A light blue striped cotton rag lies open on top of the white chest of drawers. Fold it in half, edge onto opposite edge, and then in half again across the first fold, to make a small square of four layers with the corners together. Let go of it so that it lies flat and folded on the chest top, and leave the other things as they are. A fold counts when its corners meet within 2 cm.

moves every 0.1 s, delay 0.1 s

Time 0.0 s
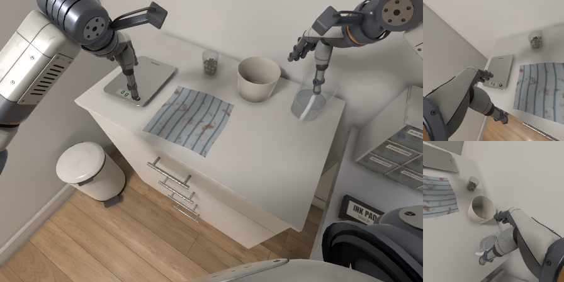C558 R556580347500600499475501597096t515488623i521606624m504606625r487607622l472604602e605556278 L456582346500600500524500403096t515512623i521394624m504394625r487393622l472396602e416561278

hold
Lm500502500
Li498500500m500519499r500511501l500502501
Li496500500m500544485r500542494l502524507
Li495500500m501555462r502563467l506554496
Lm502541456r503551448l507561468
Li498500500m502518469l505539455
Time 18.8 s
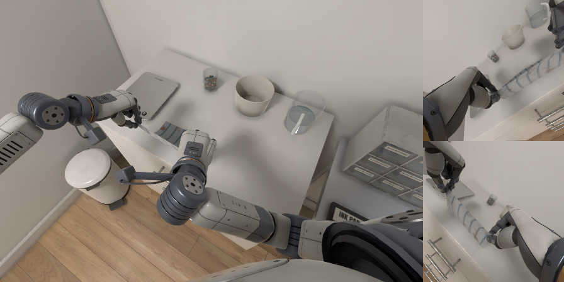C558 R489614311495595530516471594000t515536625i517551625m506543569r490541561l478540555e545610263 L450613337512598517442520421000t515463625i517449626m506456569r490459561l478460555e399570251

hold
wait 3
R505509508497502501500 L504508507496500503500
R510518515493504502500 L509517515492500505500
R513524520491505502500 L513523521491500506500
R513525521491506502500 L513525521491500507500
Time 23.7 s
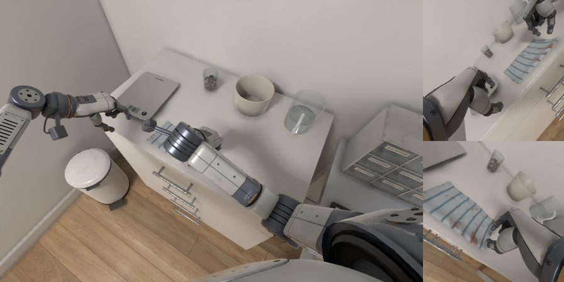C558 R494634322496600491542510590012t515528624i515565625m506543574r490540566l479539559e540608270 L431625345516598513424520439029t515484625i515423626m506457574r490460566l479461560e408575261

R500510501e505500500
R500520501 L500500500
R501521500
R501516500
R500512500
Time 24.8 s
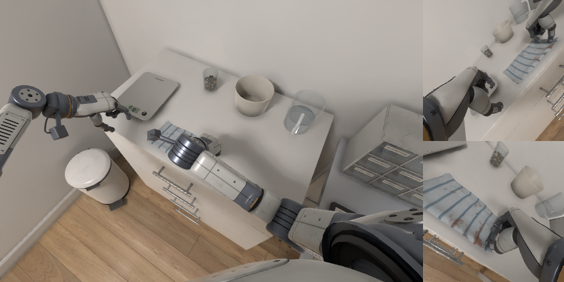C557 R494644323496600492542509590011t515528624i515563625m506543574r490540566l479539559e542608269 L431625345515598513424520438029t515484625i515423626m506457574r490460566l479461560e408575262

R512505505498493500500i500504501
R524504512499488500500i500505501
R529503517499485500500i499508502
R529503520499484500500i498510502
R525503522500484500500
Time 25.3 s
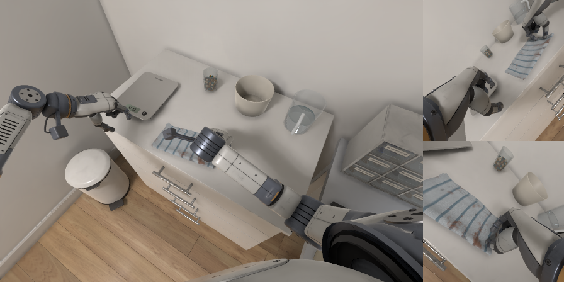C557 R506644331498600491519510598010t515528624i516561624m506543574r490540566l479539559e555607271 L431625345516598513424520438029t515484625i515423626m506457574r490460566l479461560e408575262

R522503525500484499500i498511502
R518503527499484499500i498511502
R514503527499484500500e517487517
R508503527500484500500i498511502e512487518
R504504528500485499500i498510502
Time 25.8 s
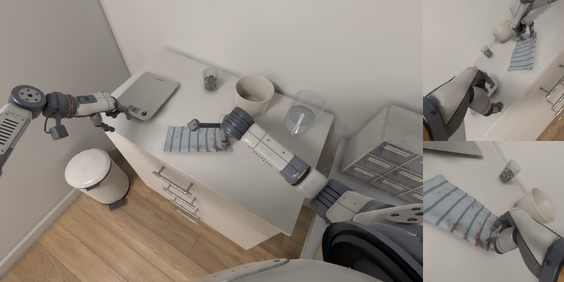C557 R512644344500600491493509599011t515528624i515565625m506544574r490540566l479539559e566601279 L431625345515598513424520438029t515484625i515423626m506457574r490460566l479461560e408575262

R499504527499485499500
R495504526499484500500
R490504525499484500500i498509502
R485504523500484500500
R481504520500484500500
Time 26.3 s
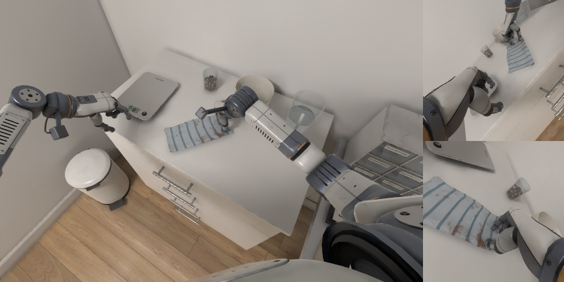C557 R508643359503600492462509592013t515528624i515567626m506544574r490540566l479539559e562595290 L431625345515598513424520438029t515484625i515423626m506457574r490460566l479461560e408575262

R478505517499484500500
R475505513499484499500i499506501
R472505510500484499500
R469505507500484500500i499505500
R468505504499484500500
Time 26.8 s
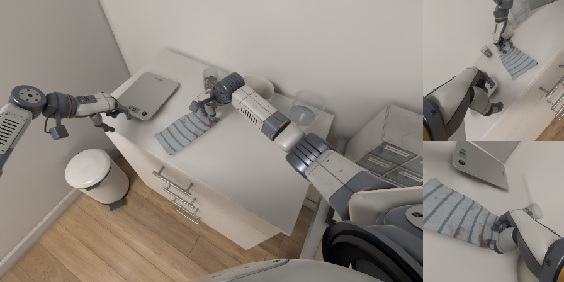C557 R493643366506600493437509577013t515528624i515567626m506543574r490540566l479539559e550590298 L431625345515598513424520438029t515484625i515423626m506457574r490460566l479461560e408575262

R469505501499484499500
R470505499499485499500i499505501
R481505498499490499500
Ri499505501
R499505498499499500500
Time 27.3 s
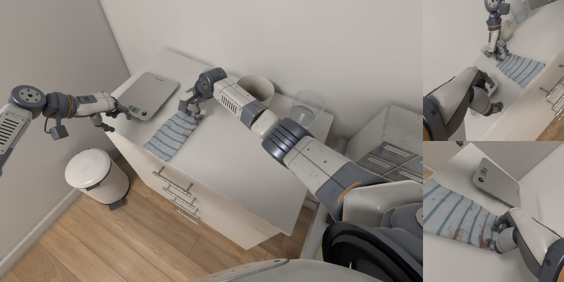C557 R484643366508600494425509565012t515528624i515566626m506543574r490540566l479539559e540585302 L431625345515598513424520438029t515484625i515423626m506457574r490460566l479461560e408575262

Ri500505500
R499503498t500495500i500511500
R500493497t500488500i500519499
R499481496499501500500i500520499 L501501500
R497478488499507502500t500493500i500508500 L504503498499499499500
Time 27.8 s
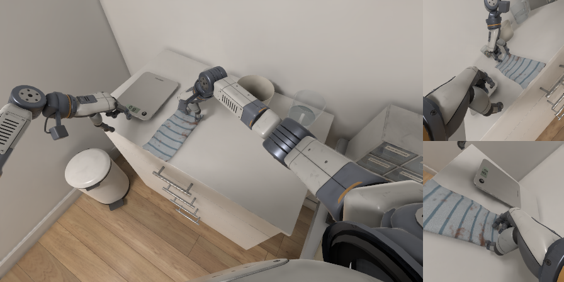C558 R484640365507600493425510566030t515518624i515583625m506543574r490540566l479539559e541585302 L431625345516598512424520438029t515484625i515423626m506457574r490460566l479461560e408575261

R496484478499512503500i500496500 L507506496499497499500
R495492471499515503500i500493501 L509507496499497499500
R494496469499517503500i500494500 L510507496499497499500
R494499468498517504500 L510508496498497498500
R494500468498517504500 L509508496498497498500
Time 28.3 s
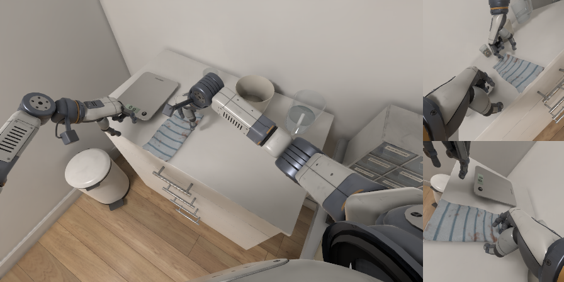C558 R480635348498600491448507585030t515516624i515578625m506543574r490540566l479539559e548595293 L436630343518598510428520433029t515484625i515423626m506457574r490460566l479461560e407578259

R494500469498517504500 L510508496499497499500
R493499468498517504500 L510508496499496499500
R494499468498517504500 L509508496498496498500
R494500468498517504500e499510484 L509508496498497498500
R492501469498517504500e499506489 L511509495499497499500
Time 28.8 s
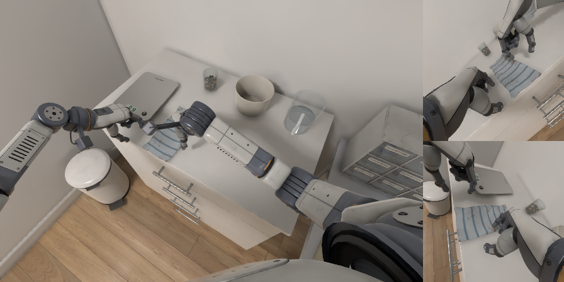C558 R477635332488599491475506597030t515516624i515578625m506543574r490540566l479539559e548603282 L441634341520598509433520429029t515484625i515423626m506457574r490460566l479461560e408581256

R491502472498516503500e493507488 L514509494499497499500
R485504484499511502500 L517509490499498499500
R481506499499506501500 L519509489e497502493
R487504503 L513506493
hold
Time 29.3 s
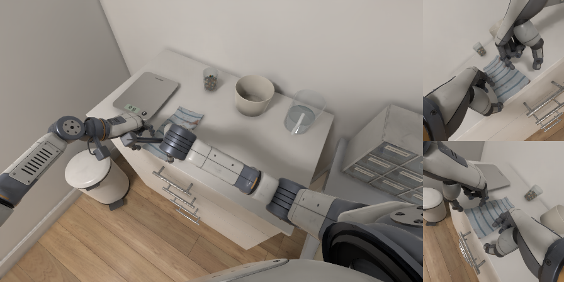C558 R470636325483598492493507599030t515516624i515578625m506543574r490540566l479539559e541604279 L450638336521597508435520427029t515484625i515423626m506457574r490460566l479461560e407582253

R500500500
hold
R500502501 L500501500
R500508500 L499508498
R499514498 L498514496
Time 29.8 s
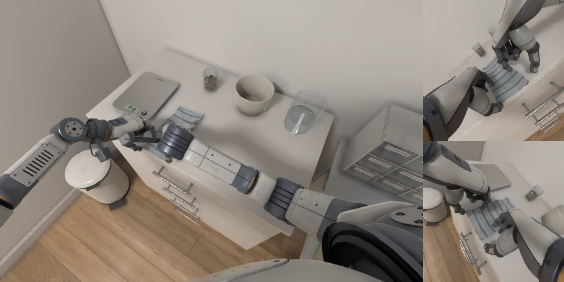C558 R469638325483598492493507599030t515516624i515578625m506543574r490540566l479539559e541604278 L449640336521598508435520427029t515484625i515423626m506457574r490460566l479461560e407583253

R499515498 L498515497
R499512499 L499511499
R500511500 L500510500
R500509500 L501509500
R500506499 L500506500
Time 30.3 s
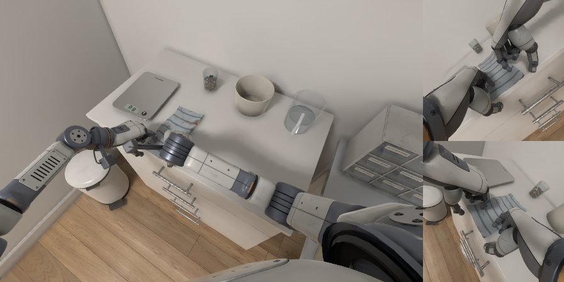C557 R469643325482598492493507600029t515516624i515577625m506543574r490540566l479539559e542605277 L449645335521597509435520427029t515484625i515423626m506457574r490460566l479461560e409585253

hold
Ri500501501 Li500499500
R501505499
R501505498500500500500
R499507496504501500500 L499504497
R498508493509502500500i500502500 L497504495
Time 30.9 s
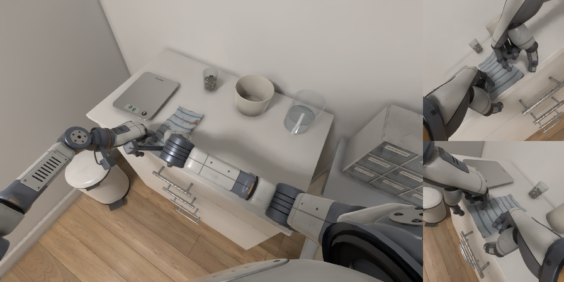C557 R469644325482598497494502600029t515516624i515577625m506543574r490540566l479539559e542606275 L449645335521597509435521427030t515484625i515421626m506457574r490460566l479461560e409585252

R497509491513503500500 L497504495
R497510490515503500500i501501500 L497504494499500500500i500503499
R496510491516503500500e501504486 L496505493503499496500
R496509491517503500500i501497500e500503487 L496507492508499492500i501505500
R495509492517503501500e497503487 L496508492511499490500i501504500
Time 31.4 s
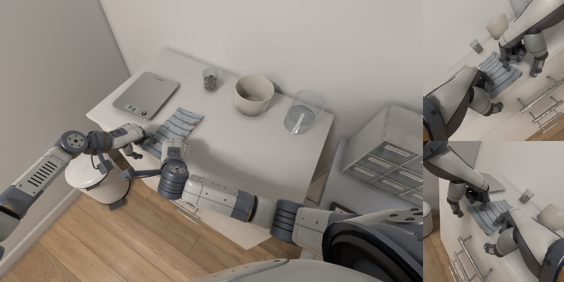C557 R467646322481595525499475597032t515516624i515582625m506543574r490540566l479539559e543609267 L448646333525596513437527427030t515484625i515420625m506457574r490460566l479461560e409588247

R495509492518503501500i500495500e494503488 L496508493513499489500
R496509492518503501500i500494500 L497508493513499488500i500505500
R496508493516503501500 L497508494512498488500
R497505496509502501500i501493500e493499501 L498506496508498493500
Ri501493500e498497511
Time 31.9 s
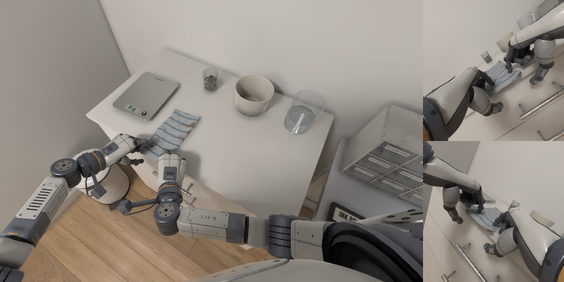C557 R465649320482582555505445584031t515516624i515581626m506543574r490540566l479539559e539610263 L447649331544583535448555435030t515484625i515421625m506457574r490460566l479461560e416597239

R500503500501500500500t500502500e500496513 L499503499500500500500t500498500i501506500
R499504499506501500500t500508499i500491499m500500499e494498506 L499504498504500496500t500493499i501508499
R498506498512503500500t500502500i500499500m500501500e486499498 L499506497509499491500t500498500i500501500
R497505498510502500500t501512498i501486498m500500499r500501499l500500499 L500505497508499492500t501490498i501511498m500500499r500500499l500500499
Rt500498500i500499500m500500501r500501500l500500501 Lt500502500i500502500m500500501r500500501l501500500
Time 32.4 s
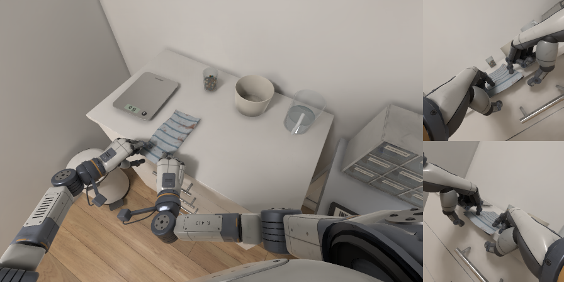C557 R465650320483573566507434575026t515520624i515579626m506544574r490540566l479539559e535608266 L447649330550574544455566440025t515480624i515422625m506457574r490460566l479461560e421600240

Rt500509498i501488498m500500499r500500499l500500499 Lm500500501
Rt500494501i500499500m500500501r500500501l500500501 Lr500500501
Rt500495501i500498500
Li500502500
Rt500499500i500497500 Lt500498500i500503500
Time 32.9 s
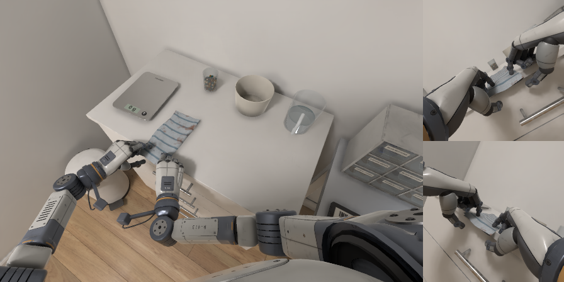C557 R464650320482572567508433574026t515519624i515577625m506544575r490540566l478539560e535608266 L447649330551573545456568441026t515481624i515424625m506457575r490460566l479461560e421600240

Rt500503500m500500499r500500499l501500499 Lt500497500m500500499r500500499l500500499
R501502502t500501500i500499500r501500500l501500500 L501502501t500499500i500501500l499500500
R501501503t500503500i500495500r501500500 L501501502t500497500i500505500
Rt500504500r500500501 L501500502t500496500
R501500503m500500501r499500500 L501500502l501500500
R501500503t499504500i500495500 L501500502t500497500i500506500
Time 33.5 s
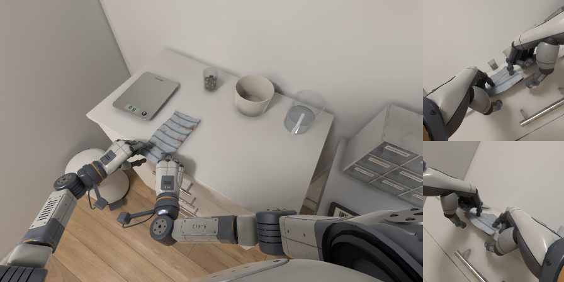C557 R464649320482572567507433574020t516524624i515575625m506544574r490540566l479539560e535608266 L447649331551573545456568441020t515476624i515426626m506457574r490460566l478461560e421600240

R501500503t499503500i500495500 L501500502t500497500
R501500503t500503500i500492500 L502499502i500506500
R499498502t500503500i500494500 L503498502t500497500i500506499
R497495501t500504500i500494500 L503496503t499497500i500507499
R496494501t500504500i500493499 L502494502i500506500
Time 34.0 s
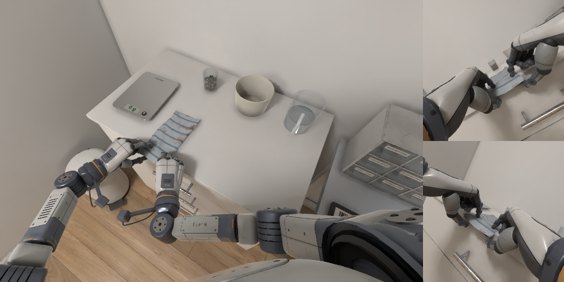C558 R464648321483573567507434574013t515528624i515570626m506543575r490540566l479539560e535608266 L448648332551573545455567441014t515473624i515432625m506457574r490460566l479461559e421600240

R496493501i500493500 L501493501t500500501
R497494501t500503500i500494500 L501494499t500502500i500504500m500500501
R498495501t500504500i501495500 L501495499i501506500
R499496500t500504500i501494500 L500496500
Rt500504500i501494500 L499497500i500505500
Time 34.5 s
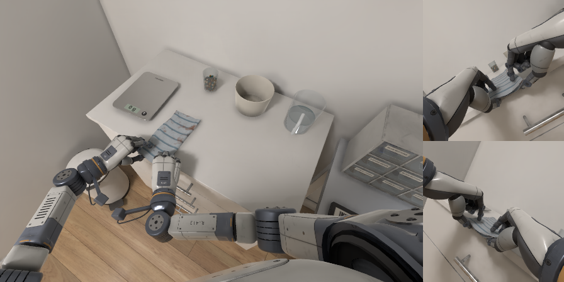C558 R462645321483573566507434575003t515534624i516560626m506544575r490540566l479539560e534608267 L449645332551573545455567441010t515473624i516440626m506457574r490460566l479461559e420600238

R501499499t500504500i501494500 Li500505500
Rt500504500i501494500 L499500499i500505500
R500501499t500504500i501494499 Li501506500
Rt500505500i501494499 Li501506499
R499501498t500505500i501494498 L499501499i501506498
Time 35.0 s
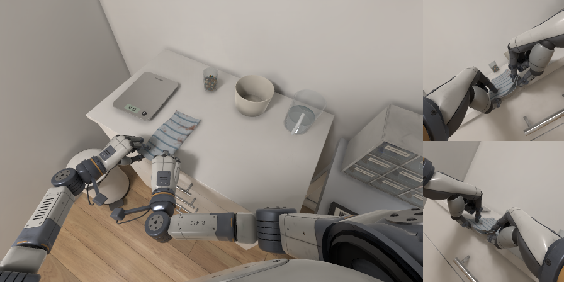C558 R462645321483573566508434575000t515538625i517553626m506544575r490540566l479539560e535608267 L448644331551573545455567441006t515473624i516447626m506457575r490460566l479461559e420600238

Rt500507499 Lt500498500i500502499
Rt500506499i500497499 Lt501495499i501503499m500500498r500500499l500500499
Rt500507497i500493498m500500498r500500498l500500498 Li500502500m500500497r500500497l500500498
Rm500500497r500500497l500500497 Lm500500497l500500497
Rm500500497 Lt500498500m500500497r500500497
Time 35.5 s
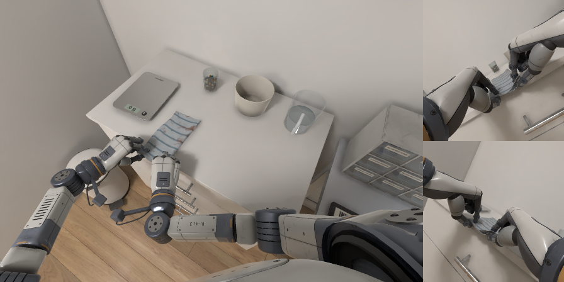C558 R462645321483573566507434575000t515539625i516553626m506544574r490540565l479539559e534608266 L448644331551573545455567441000t515469623i517452624m506457572r490460564l479461558e420600238

Rt501508498m500500497r500500497l500500498 Lt500497500i501503499m500500497r500499498l500499498
Rm500500497l500501498 Lt500497500
Rm500500497r500501498 Lt500497500i501503499r500499499
Lt500497500i500504499m500500499
R501496501499500500500r500501499 L500496501498501502500t500497500
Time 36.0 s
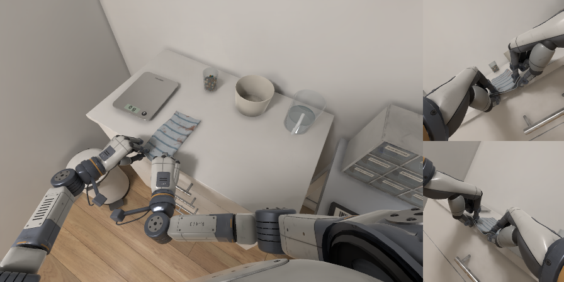C558 R462645321483573566508434575000t515539625i516553626m506544569r490541561l478540556e534608266 L448644331551573545455567441000t516468624i518453624m506457569r490459561l478460556e420600238

R502488503495501500500 L501487502493501507500t500496499i500505498
R503482505493502501500l501500499 L501480503489501510500t500495499
R503479505492503501500 L502478503487502511500
R503479504492503500500 L503479504488502511500e472468514
R503479504492502500500 L503479505488501511500e476467518
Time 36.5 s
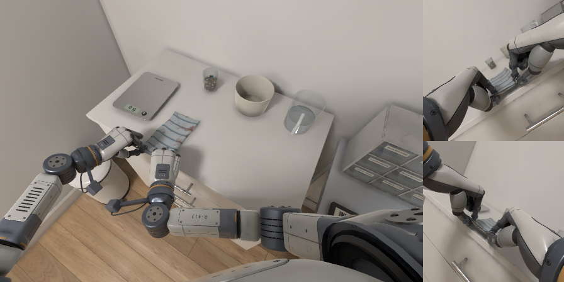C558 R463636322484580557511444582000t515539625i516553626m506544568r490541561l479540555e537608267 L449636332538588528443546432000t515468624i518454624m506457568r490459561l478460556e407588240

R502480504492502500500 L503479505487501511500
R502481504492503500500e497498507 L503480505487501511500
R502481504493502501500 L503481506488501511500
R502481504493502501500 L503481506488501511500
R502480504492503500500 L504480507487501511500
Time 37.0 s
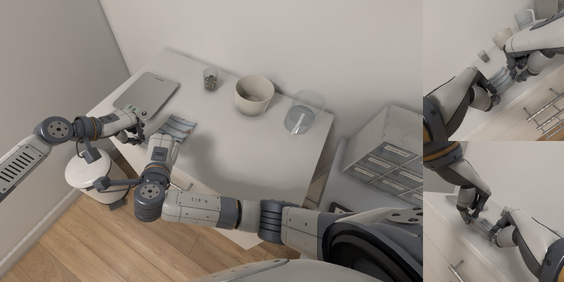C558 R464627324485587547514455588000t515539625i516553626m506544568r490541561l479540555e535607270 L450626334521598508435520427000t515468624i518454624m506457568r490459561l478460556e402575253

R501480503492503500500e491493513 L503480507487501511500
R501481503492502500500e493490520 L503481506488502511500
R502481504492502500500e493489521 L504481506488502511500
R501484503493502500500e494491516 L504484505490501509500
R500492501e497495508 L502492503495501505500
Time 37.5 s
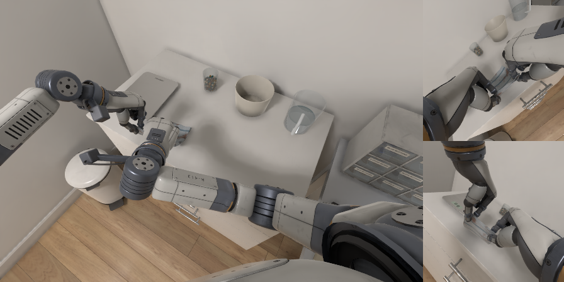C558 R465616325487594533518470594000t515539625i516553626m506544568r490541561l479540555e530602279 L451615336499599483432487428000t515468624i518454624m506457568r490459561l478460556e407566267

R500499500499500500500
L499500500500500500500
R501500500
hold
L500500500
hold
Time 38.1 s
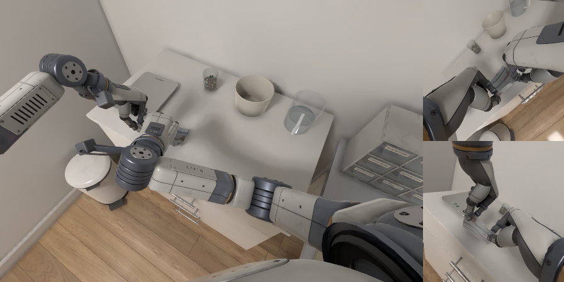C558 R465615325487594532518471594000t515539625i516553626m506544568r490541561l479540555e530602279 L451615337497598482432485428000t515468624i518454624m506457568r490459561l478460556e408566268

R502503503 L501503503500499500500
R506511513498500500500 L504511511500497500500
R510519522495500501500 L508519519500495500500
R513524526494499501500 L510524524500493500500
R513526526495499501500 L511526524500493500500
R512526524496499501500 L510526521501494500500
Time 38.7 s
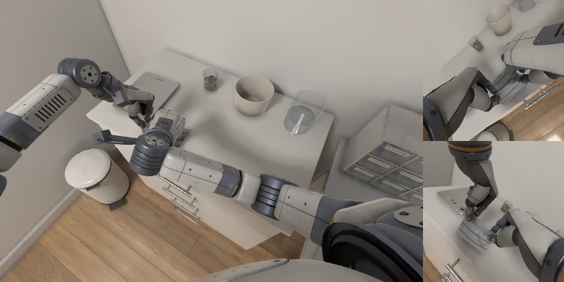C558 R469624334486596525518478596000t515539625i516553626m506544568r490541561l479540555e536602281 L455624345499598482439485422000t515468624i518454624m506457568r490459561l478460556e417569275

R510525520497499501500 L508525518501495500500
R509525517497499500500 L507525516500495500500
R508525516497499500500 L508525516500496500500
R508523515498500501500 L507523515501497500500
R506519512498500501500e505498505 L506519512501497500500
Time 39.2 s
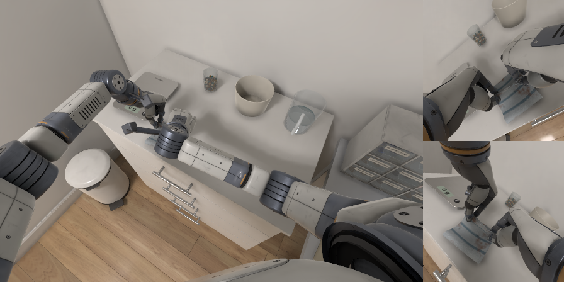C558 R474637344485597519517484597000t515539625i516553626m506544568r490541561l479540555e540602282 L460638355501598481446485417000t515468624i518454624m506457568r490459561l478460556e432573282

R503510506 L503510506
hold
hold
hold
hold
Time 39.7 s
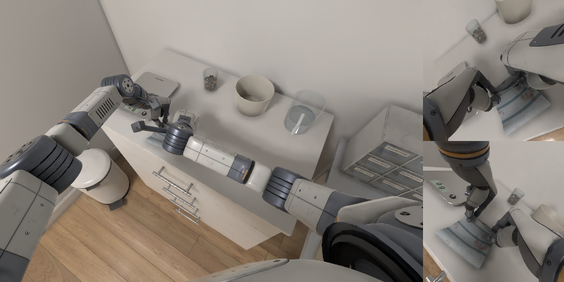C558 R475641347484597517517485597000t515539625i516553626m506544568r490541561l479540555e540601284 L461641357501598482448485416000t515468624i518454624m506457568r490459561l478460556e435573283

R501500502 L500500501
R502500503 L501500502i500503499
R502500503t500503498i500498499m500500501r500500501l500500501 Lt500497499i500498500m500500501r500500501
R502499502t500495499i499506500m500500504r500499503l500500502 L501499502t500501500i498488502m500500504r500500502l501501502
R502498503t500490499i499512499m500500506r500499505 L501498503t500503500i497479502m500500506r500501505l501502503
R503498505t500491499i498515499l500500502 L503497505t500504500i497477502r500501503
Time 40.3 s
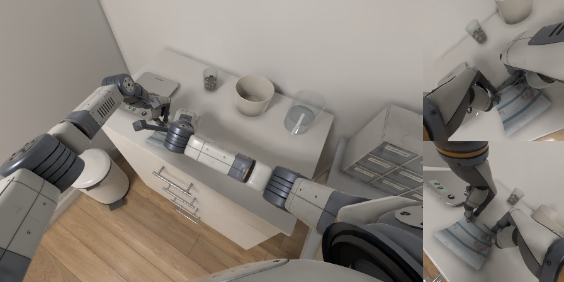C558 R476641348485597517517485597000t515536625i516553626m506544571r490540563l479540556e541601284 L461641358501598482448485416000t515468624i517450625m506457571r490459563l479461557e437573284

R504497508t500493500i499510499l500500502 L505497507t500503500i499489499r500500502l500500502
R505495509t500497500 L506496509r500500501
R506493509 L506494509
R505492509l500499501 L506492508e531482512
R504490506 L504489507e517487507
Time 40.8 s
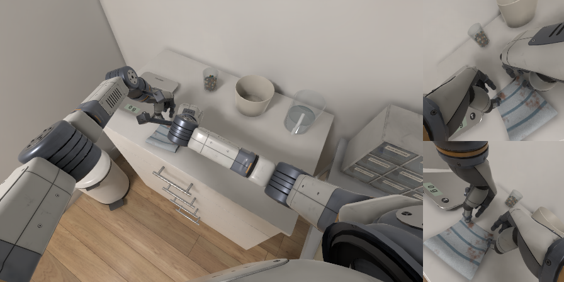C558 R479638352484597517517485597012t515528624i515566626m506544574r490540566l478540558e542600286 L464638362501598482448485416011t515472624i515435625m506457574r490460566l479461559e449567289

R502486503 L502486503e489498500
R501483499l501500501 L497485500
R501481494500500499500 L493483498502502499500
R503482487500500498500t500493500i500507500 L487481497504504498500t500507500i500493500
R506483478501501496500t500488500i500512500 L476482493507506497500t500512500i500488500
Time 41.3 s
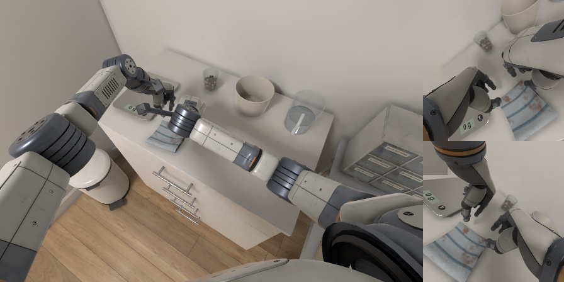C558 R480629351486597517517485597014t515527624i515567626m506544574r490540566l479539560e543599287 L462629363502599485445489417013t515473624i515433625m506457574r490460566l479461559e437567287

R508484469501502494500 L467483490509509496500
R509484464500502494500 L461484489511511496500
R510485462500502494500e503504494 L461484489511511495500
R510485462500502493500e501503495 L460484489511511495500
R509486463500502493500e497503495 L461485490511511495500
